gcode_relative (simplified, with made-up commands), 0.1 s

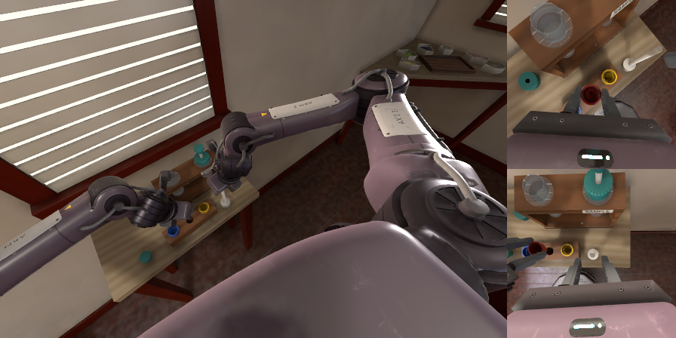R 460 -136 160, 38 8 -92, 22 -98 0, 38. L 470 7 113, 32 -24 -92, -60 -80 0, 37. Base. Camera 119 -40 706, 50 -32 -80, -53 -85 0

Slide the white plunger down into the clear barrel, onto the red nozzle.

T2 G91 G1 X13.4 Y-1.7 Z18.7 A0.0 B0.1 C1.8 S31.7
